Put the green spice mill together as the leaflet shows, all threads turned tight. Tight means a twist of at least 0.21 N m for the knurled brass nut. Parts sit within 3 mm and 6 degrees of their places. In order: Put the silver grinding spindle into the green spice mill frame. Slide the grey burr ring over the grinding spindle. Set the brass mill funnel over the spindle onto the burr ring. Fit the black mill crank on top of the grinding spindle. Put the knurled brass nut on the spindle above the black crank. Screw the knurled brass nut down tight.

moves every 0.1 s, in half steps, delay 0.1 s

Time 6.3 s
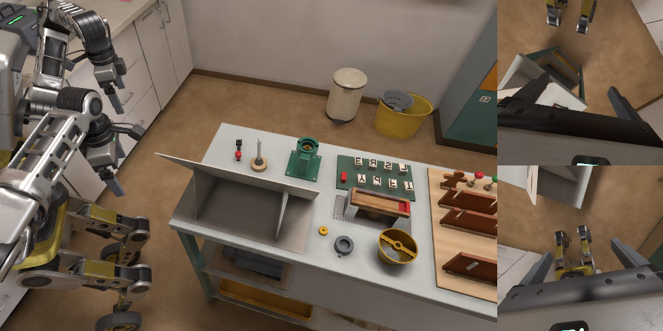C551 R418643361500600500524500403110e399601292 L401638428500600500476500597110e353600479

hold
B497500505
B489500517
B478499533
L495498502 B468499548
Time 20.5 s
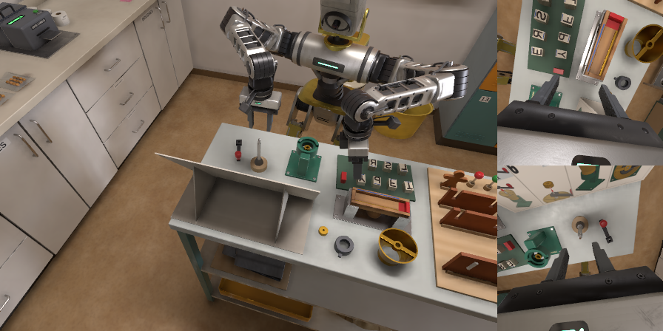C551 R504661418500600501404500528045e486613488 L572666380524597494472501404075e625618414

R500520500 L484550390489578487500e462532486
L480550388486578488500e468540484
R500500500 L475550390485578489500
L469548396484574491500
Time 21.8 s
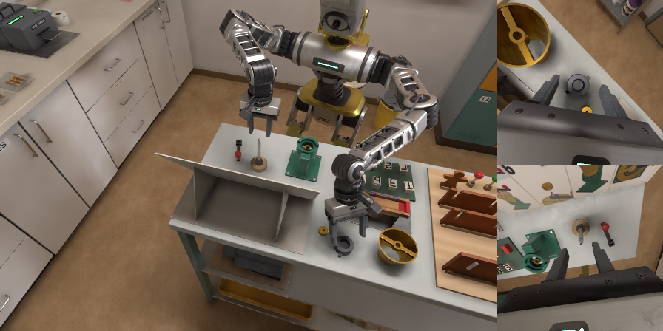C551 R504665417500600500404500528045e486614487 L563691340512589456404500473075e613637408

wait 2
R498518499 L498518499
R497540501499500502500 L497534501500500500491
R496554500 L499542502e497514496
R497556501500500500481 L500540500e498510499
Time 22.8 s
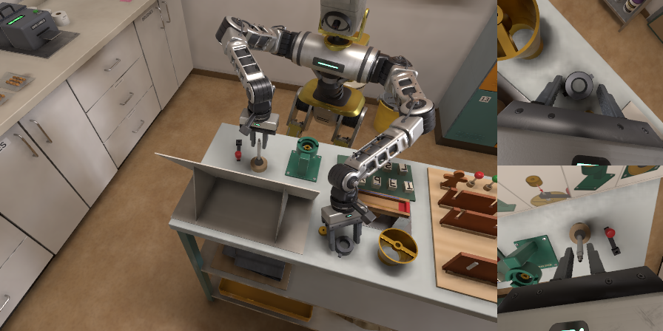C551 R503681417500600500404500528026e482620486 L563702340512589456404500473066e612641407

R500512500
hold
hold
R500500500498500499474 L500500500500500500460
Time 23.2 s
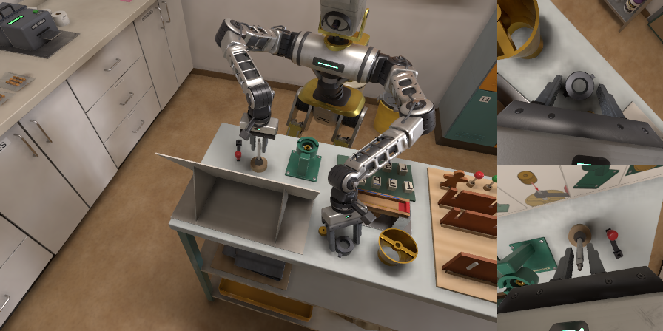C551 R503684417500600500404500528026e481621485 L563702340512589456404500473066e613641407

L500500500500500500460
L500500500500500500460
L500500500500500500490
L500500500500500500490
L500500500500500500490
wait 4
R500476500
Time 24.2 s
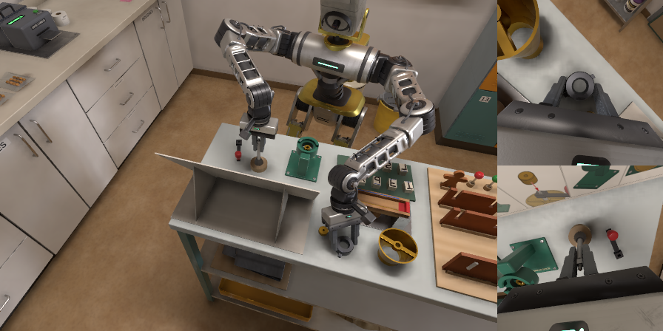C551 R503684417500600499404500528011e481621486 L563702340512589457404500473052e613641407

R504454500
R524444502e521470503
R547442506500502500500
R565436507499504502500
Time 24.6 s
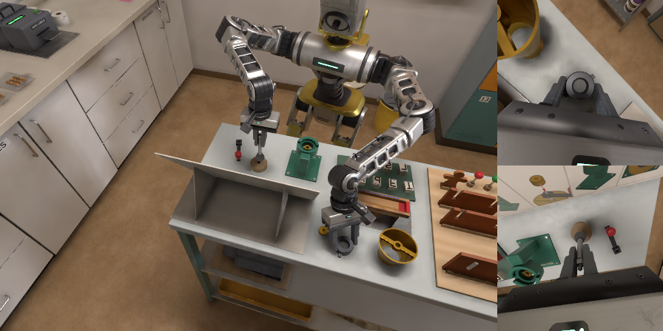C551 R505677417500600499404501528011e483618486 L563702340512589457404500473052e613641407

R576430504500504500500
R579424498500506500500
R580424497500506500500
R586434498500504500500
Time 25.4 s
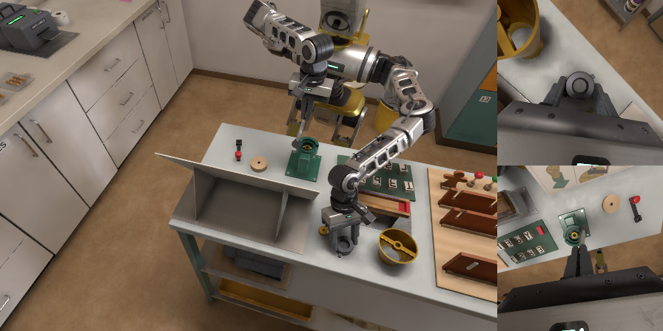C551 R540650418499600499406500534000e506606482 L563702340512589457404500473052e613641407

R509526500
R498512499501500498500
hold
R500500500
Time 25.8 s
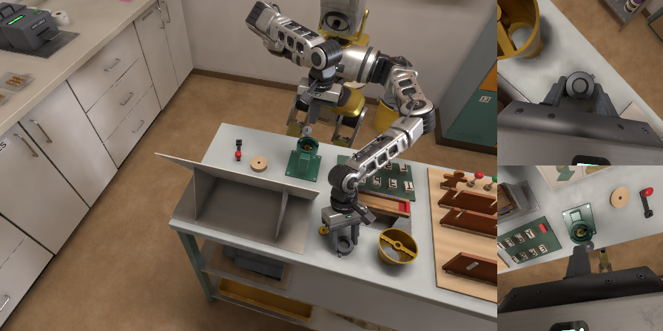C551 R544655419500600499407500535000e507606481 L563702340512589457404500473052e613641407

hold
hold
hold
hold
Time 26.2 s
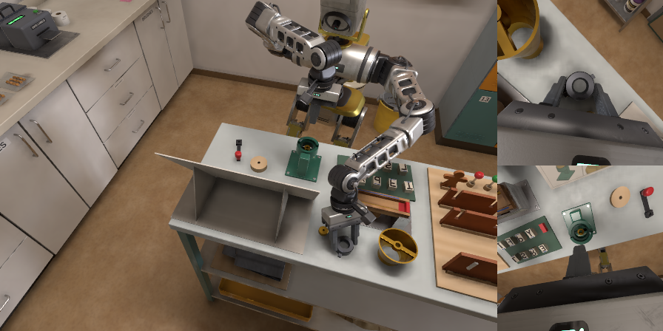C551 R544655419500600499406500535000e507607481 L563702340512589457404500473052e613642407

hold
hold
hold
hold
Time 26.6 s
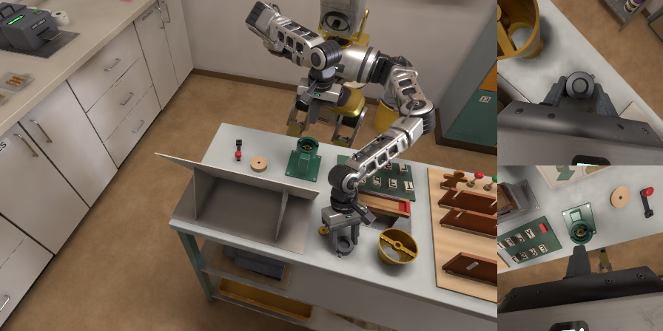C551 R544655419500600499406500535000e507607481 L563702340512589457404500473052e613642407

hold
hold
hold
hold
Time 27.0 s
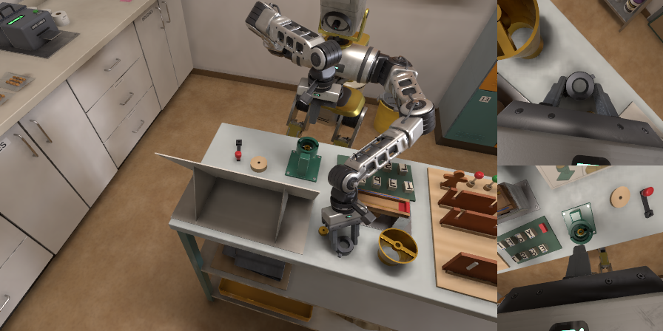C551 R544655419500600499406500535000e507607481 L563702340512589457404500473052e613642407

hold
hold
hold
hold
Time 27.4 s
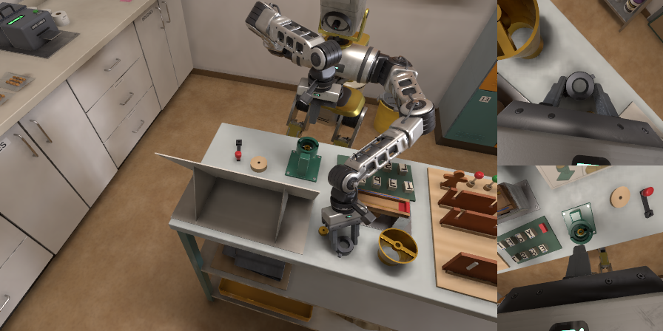C551 R544655419500600499406500535000e507607481 L563702340512589456404500473052e613642407

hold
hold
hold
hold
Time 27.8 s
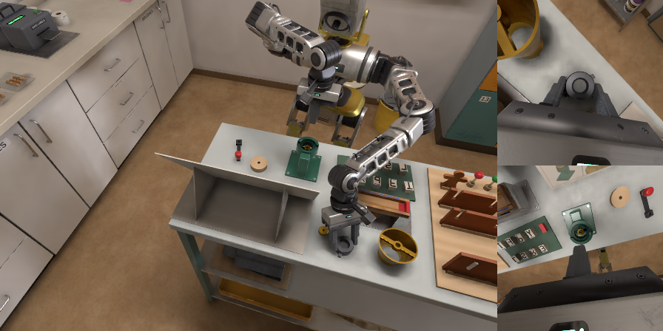C551 R544655419500600499406500535000e507607481 L563702340512589456404500473052e613642407

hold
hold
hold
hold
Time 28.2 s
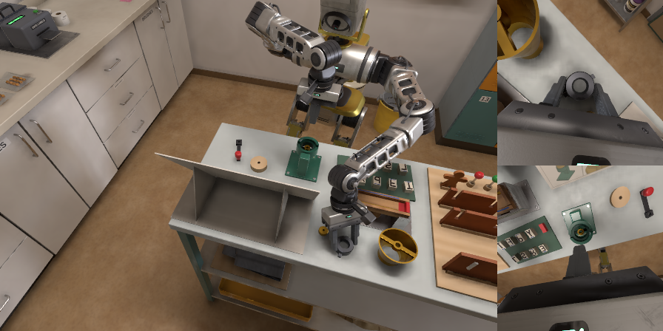C551 R544655419500600499406500535000e507607481 L563702340512589456404500473052e613641407

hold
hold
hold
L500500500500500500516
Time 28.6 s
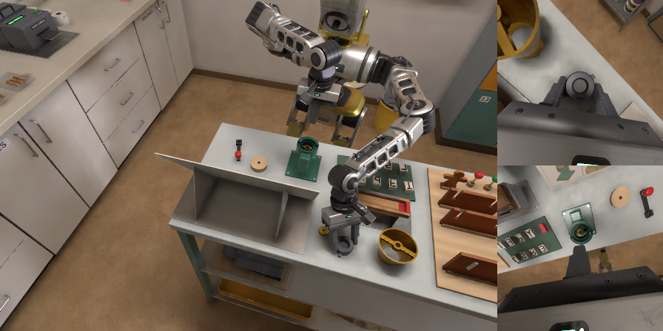C551 R544655419500600499406500535000e507607481 L563702340512589456404500473052e613642407

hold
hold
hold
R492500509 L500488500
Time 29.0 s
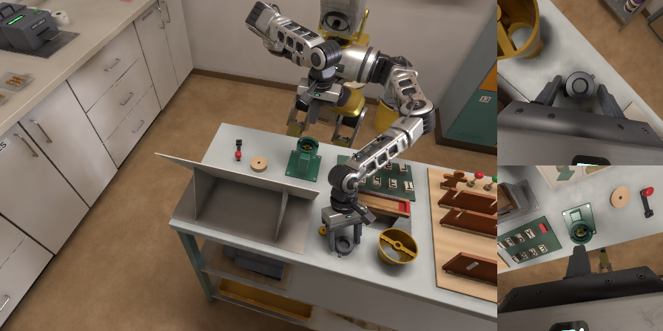C551 R544655419500600499406500535000e507607481 L563702340512589456404500473068e613641407

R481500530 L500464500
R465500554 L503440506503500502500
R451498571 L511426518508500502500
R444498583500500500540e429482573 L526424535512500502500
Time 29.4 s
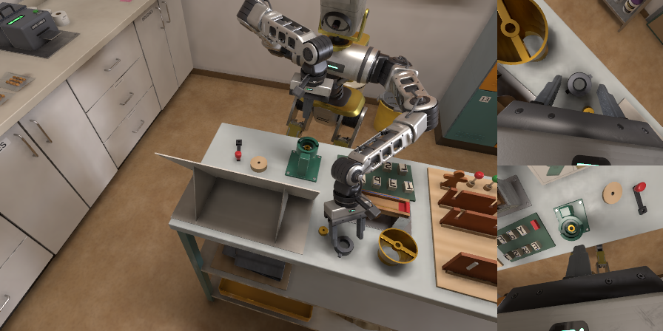C551 R538655427500600499406501535000e500605486 L563693341512590458404500473068e614638407

R441498589500500500540e432484581 L541426557516500504500
R443498589502500501530e435494583 L554438576519500506472
R444498588e441502581 L558452588520500505500e590468516
R452498574e451506571 L560466593520500505500e589478520
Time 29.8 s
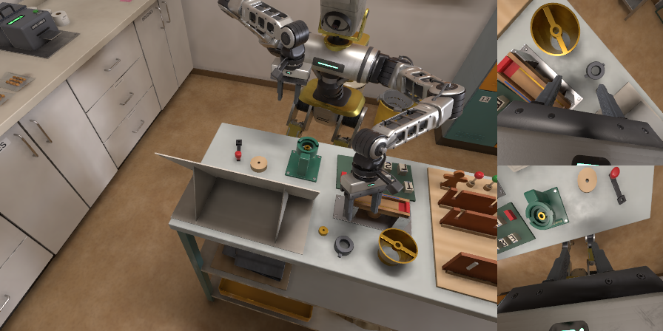C551 R526655446500600499406500535041e485602503 L573678354508595469404499473051e627630409

R464498556e465508554 L563476597520500505500e590490523
R479500534e479506534 L563486600522500506500e588502524
R490500513 L562494601522500506500e584508526
L562498601522500506500
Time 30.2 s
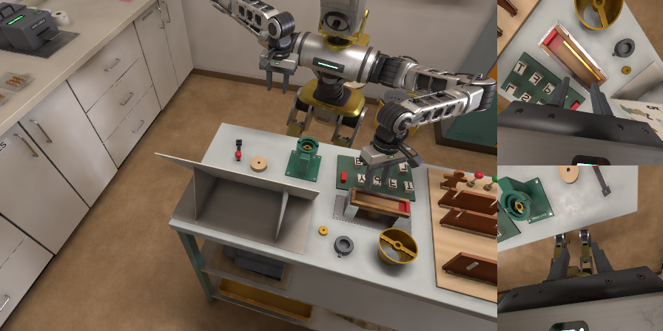C551 R519655457500600499406500535041e477603515 L586673376504599483404499473040e647627414

R500500500 L562502599521500503500
L554504588519500504500
L541504566514500503500
L525502541511500501500
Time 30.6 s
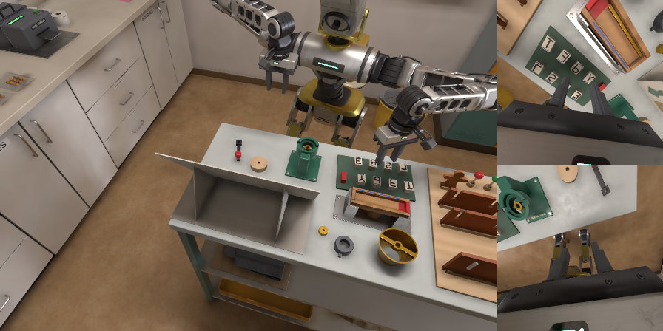C551 R519655457500600499406500535041e476603516 L599673396500600496404499474040e664632420

L509502517
L501502503
hold
hold
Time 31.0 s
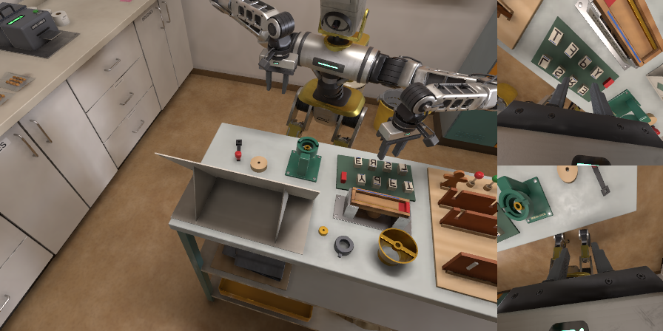C551 R519655457500600499406500535041e476603516 L601673399500600500403500474040e667634422

B497500500
B487500500
B473500500
B460500500
B450500500
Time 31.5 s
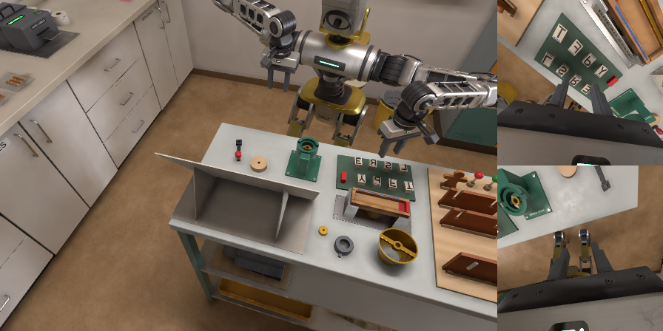C551 R521655461500600500406500535041e479603520 L603674403500600500404500474040e670634427

B443500500
B439500500
B440500500
B445500500
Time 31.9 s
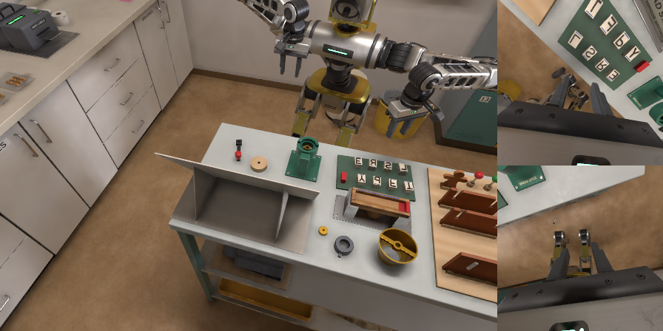C551 R533655483500600499406500535041e491603542 L616673425500600500404500474040e682634448

B452500500
B462500500
B475500500
B489500500
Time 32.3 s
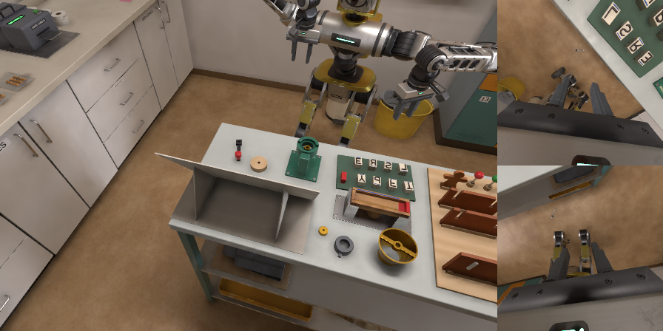C551 R544654502500600499406500535041e502603561 L626673444500600500404500474040e693634467

hold
hold
hold
hold
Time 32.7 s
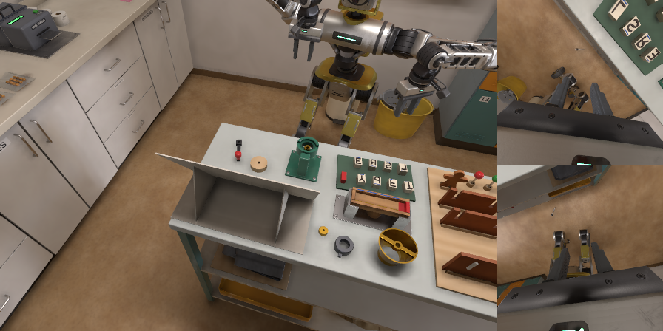C551 R545655504500600499406500535041e503603563 L628673446500600500404500474040e694634469

hold
hold
L493526508500498500500
L484554516500496500500
L476582523500494500500
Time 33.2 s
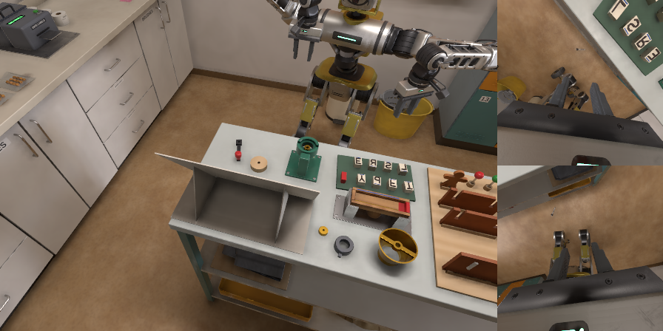C551 R545655504500600499406500535041e503603563 L627675447500600500404500473040e694635469

L473600528500492500500
L476610530500490500500e489520487
L483612530500492500500e489522487
L495612529499502502500e494530490
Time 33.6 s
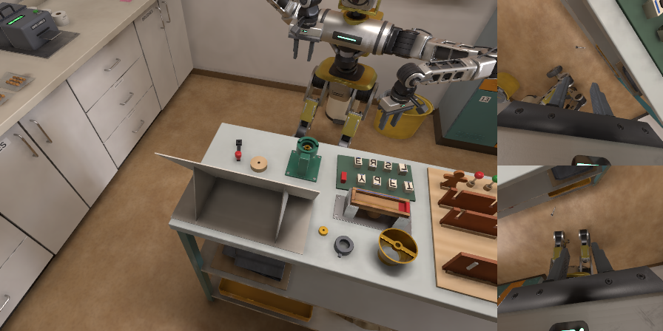C551 R546655504500600499406500535041e503603563 L622696453501600500406501467040e692639467

L503614527501512503500e499534493
L514614524502516501500
L522612522500516500500
L525610521499516502500
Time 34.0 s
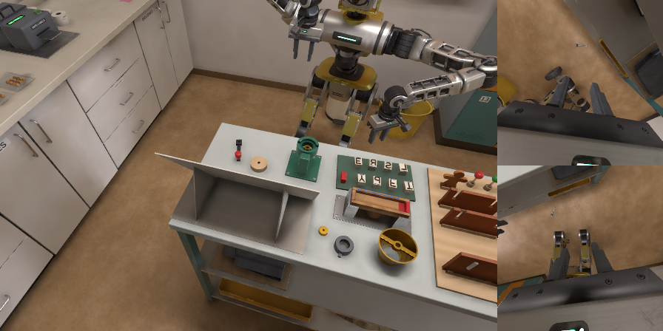C551 R546655504500600499406500535041e503603563 L622722459500600501404500473040e691647464

L524612523499518502500
Re500498500 L527612522500518500500e498554499
L528612523500516500500e501560503
L531610527500516500500
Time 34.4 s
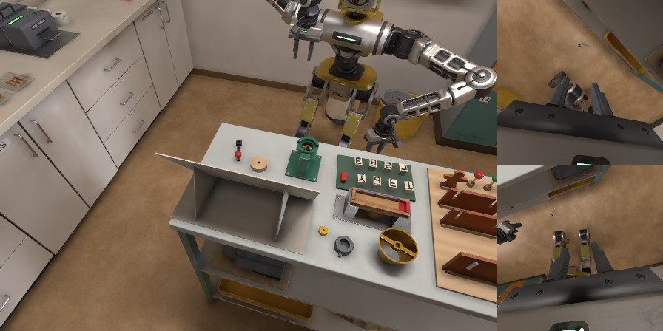C551 R545655504500600499406500535041e503603563 L628747463500600500401500486040e691657464

L533608528500518500494e497554505
L538604530499518502500
L544602536499518502500
L549598539500522500500e502552517
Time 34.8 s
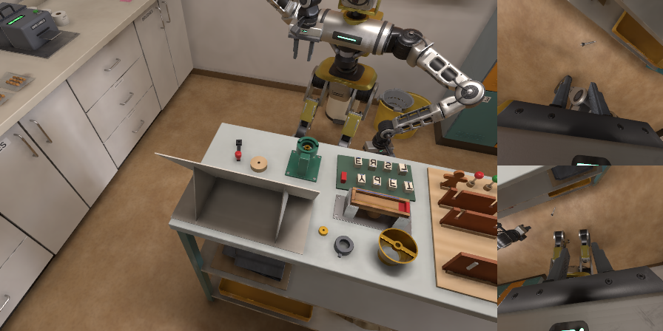C551 R546655504500600499406500535041e503603563 L635771470500600500400500499034e690669465

L554596542503526499500
L559592547503530499500
L562586549502530501500
L566582551502528501500e508548530
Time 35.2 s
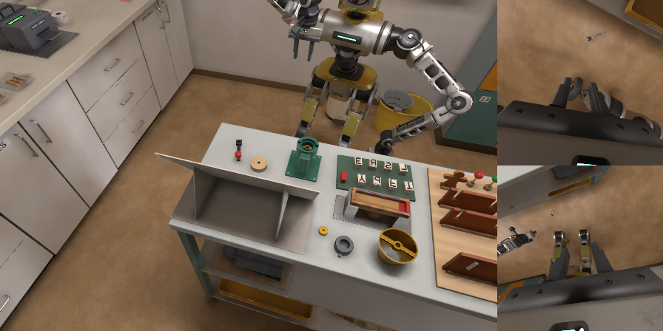C551 R546655504500600499406500535041e503603563 L647793479501600502402500519034e689680468

L567580552503528499500e508552534
L569580553501528498500e499550531
L568578554501528498500e493552533
L568576554503528499500
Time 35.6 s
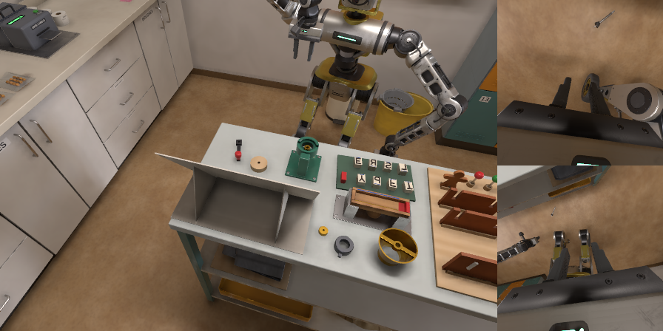C551 R546655504500600499406500535041e503603563 L662811490501600503408500540034e689691475

L564574550503526499500
L554560539501522498500
L537540528500516500500
L518520513
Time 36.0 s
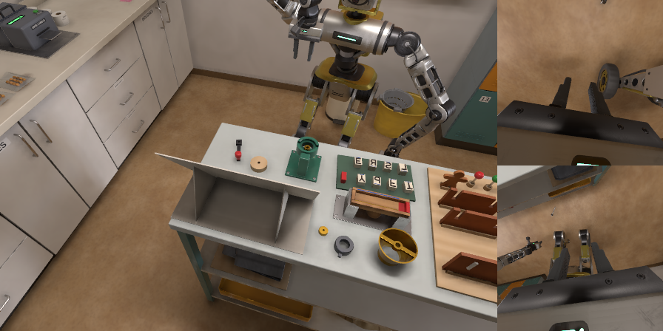C551 R546655504500600499406500535041e503603563 L675827501503600504418500557034e688703484

L505506503
L500500500
hold
hold
R500504500 L500504500
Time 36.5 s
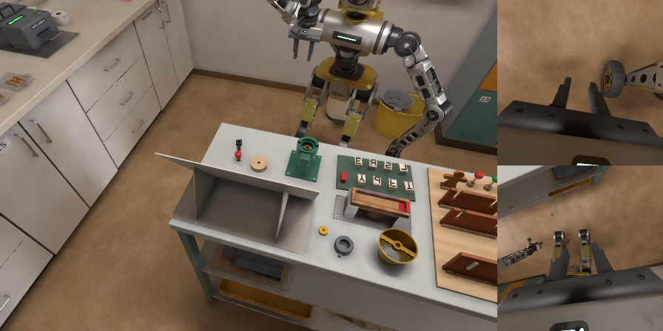C551 R546655504500600499406500535041e503603563 L678829503503600504420500560034e688705486

R500512500e500512500 L500510500e499512497
R500520500e500522500 L500520500e500520496
R500526500e500530500 L501526498e501528498
R500532500e500534500 L500532500e501532498
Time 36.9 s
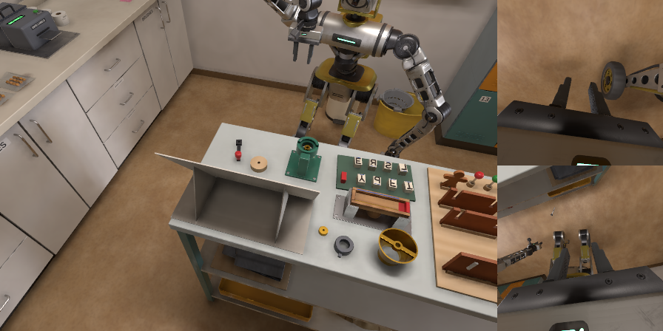C551 R546658504500600499406500535041e503606563 L678833503503600504420500560034e688707486

R500540500e500540500 L500540500e500540500
R500546500e498544499 L498548499e496546503
R500550500e498544499 L500550500e495548504
R500548500e498542499 L500546500e496546503
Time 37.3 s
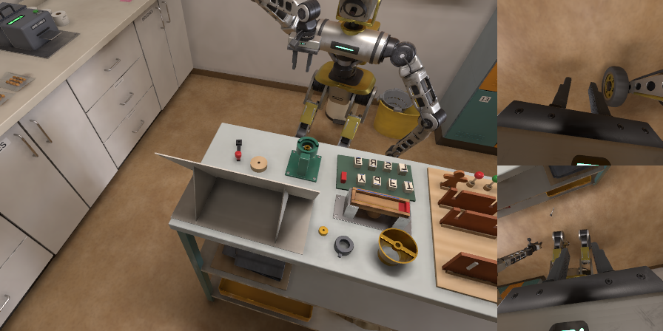C551 R546667504500600499406500535041e503614563 L678842503503600504420500560034e687716486

R500542500e500540500 L500542500e499542502
R500538500e500540500 L500540500e500540500
R500538500e500540500 L500540500e500540500
R500540500e500540500 L500540500e500540500
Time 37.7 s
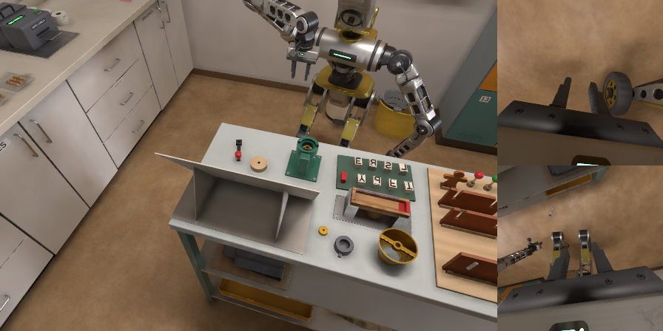C551 R546677504500600499406500535041e503623563 L678852503503600504420500560034e687726487

R500540500e500540500 L500538500e501538498
R500540500e500540500 L500540500e500540500
R500540500e500540500 L501540498e500540500
R500538500e500540500 L500538500e503538499
